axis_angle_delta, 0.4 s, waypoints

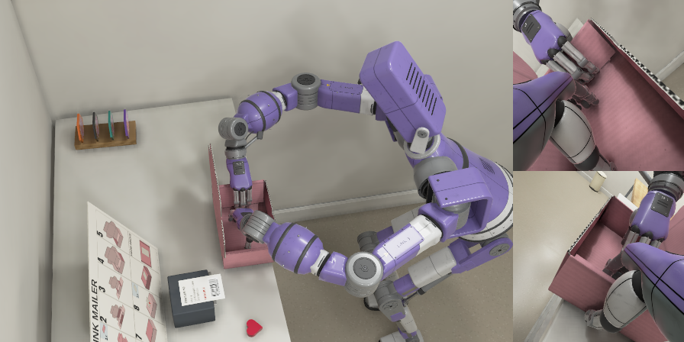R 602 -81 19, 0 4 -100, -1 100 4, 29, tips 15 27 124, 21 71 125, 4 71 125, -13 72 122. L 627 57 15, 22 -3 -98, -1 100 -3, 96, tips 15 14 122, 21 -102 125, 4 -106 125, -13 -107 122. Base. Camera 770 1112 1559, -11 -64 -76, -99 16 1

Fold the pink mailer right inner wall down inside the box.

right position: 0.2 -0.1 -0.1; rotation: 0.72 0.69 0.10 0.2; gripper: 0.0; thumb: 0.4 3.1 -1.2; index: 0.0 -1.7 -0.4; middle: 0.0 -1.0 -0.3; ring: 0.0 -0.7 -0.1
left position: -0.1 0.1 -1.2; rotation: 0.60 0.80 0.00 0.8; gripper: 8.8; thumb: 0.5 -0.6 0.2; index: 0.1 1.1 0.2; middle: 0.0 0.0 0.0; ring: 0.0 0.0 0.0
base: 0.0 0.0 0.0
